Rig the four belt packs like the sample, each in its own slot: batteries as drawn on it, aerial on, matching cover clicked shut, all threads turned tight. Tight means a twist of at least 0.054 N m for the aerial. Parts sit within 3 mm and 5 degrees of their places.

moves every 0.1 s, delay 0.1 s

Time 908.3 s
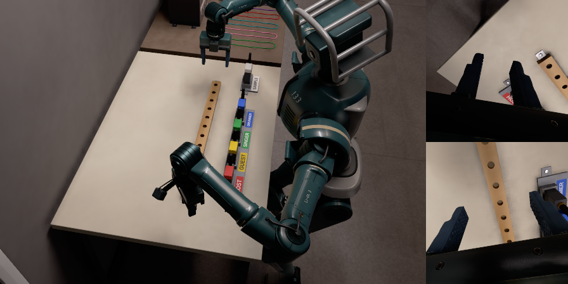C549 R506739562500600500598500483080e564691609 L488740399500600500458500591035e546708358

done
